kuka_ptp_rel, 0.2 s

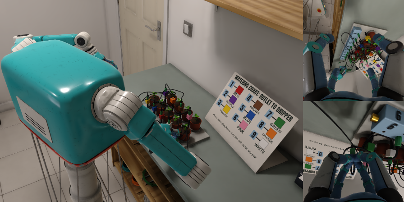R joints 22 44 -70 131 -15 -98 32, 361 -234 117, 73 -22 -65, 55 75 37, 0, tips 0 -6 119, 5 0 118, 0 8 121, -10 0 121. L joints 27 71 -31 124 84 -64 -87, 395 254 238, 22 -49 -84, 74 65 -18, 99, tips 0 56 123, 56 0 123, 0 -56 123, -56 0 124. Torso joints 586. Base. Camera -406 -787 1003, 60 54 -59, 67 -74 0

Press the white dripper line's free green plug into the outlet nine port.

R: PTP_REL {A1 -2.68, A2 -4.79, A3 -1.04, A4 -3.38, A5 -7.40, A6 3.67, A7 6.89}
R: GRIP(0.0)
L: PTP_REL {A1 0.00, A2 -0.03, A3 -0.02, A4 -0.12, A5 0.03, A6 0.01, A7 -0.11}
L: GRIP(99.5)
